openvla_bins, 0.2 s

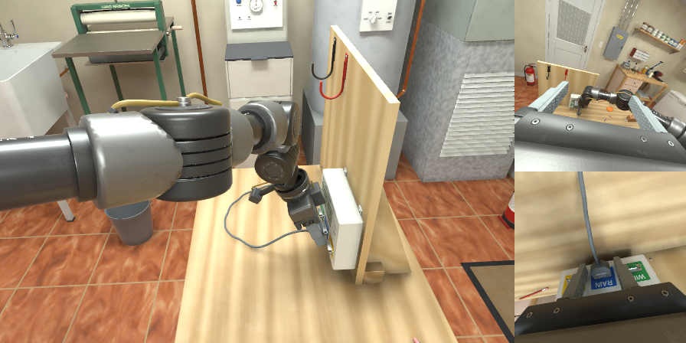R 129 125 767, 44 72 53, -3 -58 81, 48. L -314 -350 519, 96 26 -13, -24 47 -85, 110. Camera 619, -4 -81 -59

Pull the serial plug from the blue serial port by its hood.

128 128 128 128 128 128 112 128 128 128 128 128 128 255
